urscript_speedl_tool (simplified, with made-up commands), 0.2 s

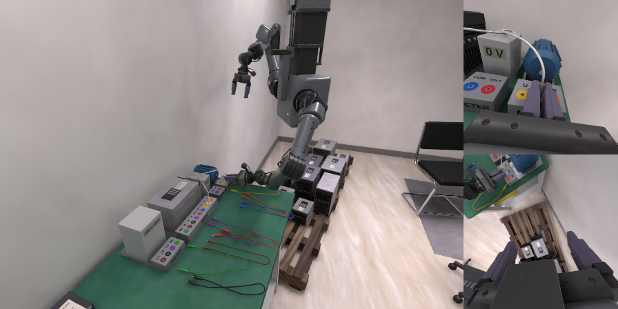R 42 334 1510, -16 98 -8, -74 -7 67, 94. L -44 751 1204, -90 21 38, 38 0 92, 10. Base. Camera 817, -1 45 90, 100 2 0

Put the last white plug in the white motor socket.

right: speedl(in_tool([0.000, 0.000, 0.000, 0.00, 0.00, 0.00]), a=5)
right: rq_move(0)
left: speedl(in_tool([0.000, 0.000, 0.000, 0.00, 0.00, 0.00]), a=5)
left: rq_move(186)
set_base([0.000, 0.000, 0.00])
